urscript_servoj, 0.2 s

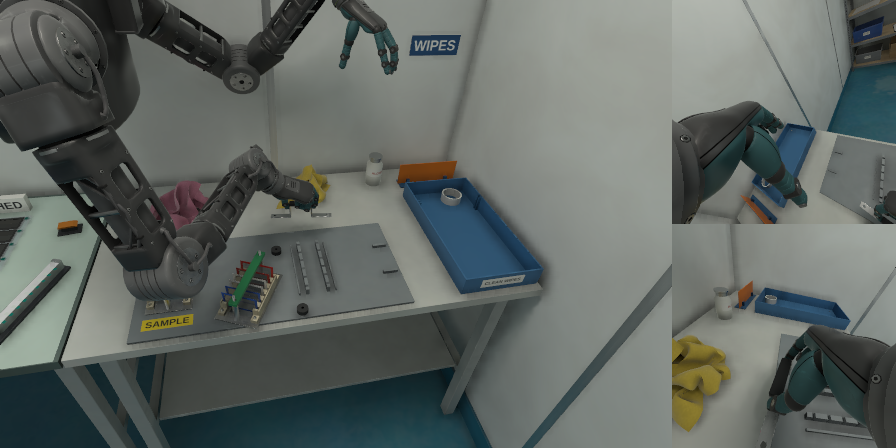R joints 16 16 -67 101 -18 -67 94, 414 74 905, 13 36 -92, 98 -21 5, 38, tips 15 8 124, 16 80 125, 6 44 67, -10 42 58. L joints 46 15 -18 104 49 -98 -1, 567 96 1271, 1 -15 -99, -74 66 -10, 96, tips 15 12 123, 21 -106 124, 4 -106 125, -13 -107 122. Torso joints 520. Base. Camera 285 -808 1568, 20 75 -63, 98 -21 5
servoj([0.2738, 0.2746, -1.1707, 1.7578, -0.3124, -1.1711, 1.6338]) # right
rq_move(153) # right
set_thumb([0.015, 0.008, 0.124]) # right
set_index([0.016, 0.080, 0.125]) # right
set_middle([0.006, 0.044, 0.067]) # right
set_ring([-0.010, 0.042, 0.058]) # right
servoj([0.8016, 0.2625, -0.3129, 1.8202, 0.8509, -1.7157, -0.0123]) # left
rq_move(0) # left
set_thumb([0.015, 0.012, 0.123]) # left
set_index([0.021, -0.106, 0.124]) # left
set_middle([0.004, -0.106, 0.125]) # left
set_ring([-0.013, -0.107, 0.122]) # left
set_torso([0.520])
set_base([0.000, 0.000, 0.0000])

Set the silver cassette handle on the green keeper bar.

servoj([0.2803, 0.4309, -1.1673, 1.9201, -0.1786, -1.0951, 1.5146]) # right
rq_move(192) # right
set_thumb([0.016, 0.026, 0.123]) # right
set_index([0.017, 0.062, 0.123]) # right
set_middle([0.006, 0.044, 0.064]) # right
set_ring([-0.010, 0.042, 0.056]) # right
